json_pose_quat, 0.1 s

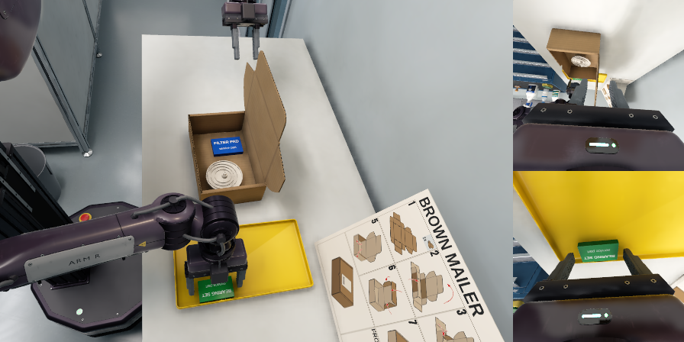R 369 -318 883, -1 -30 -95, 100 -2 -1, 92. L 521 209 1059, 0 -71 -71, 100 1 -1, 40. Base. Camera 309 -473 1589, 25 50 -83, 96 -22 16
{"right": {"position": [0.369, -0.318, 0.883], "rotation": [0.105, 0.706, 0.691, -0.111], "gripper": 0.092}, "left": {"position": [0.521, 0.209, 1.059], "rotation": [0.269, 0.648, 0.658, -0.273], "gripper": 0.040}, "base": [0.000, 0.000, 0.000]}

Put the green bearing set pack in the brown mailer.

{"right": {"position": [0.369, -0.318, 0.874], "rotation": [0.106, 0.706, 0.691, -0.111]}}
